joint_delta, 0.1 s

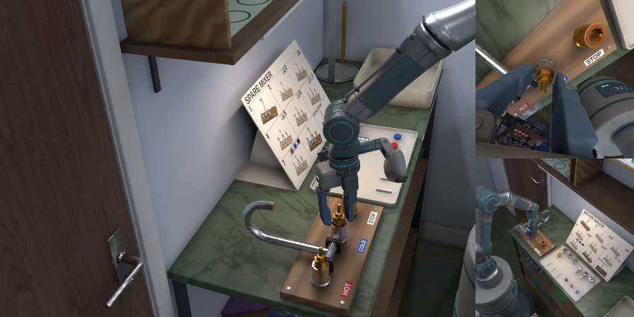R joints -42 17 122 -2 45 -112, 344 278 93, -3 -6 -100, -41 -91 7, 38. Torso joints 142. Base. Camera -363 1015 924, 70 -45 -55, -58 -81 -8

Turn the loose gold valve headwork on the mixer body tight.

R496500498471488231500 B500500500
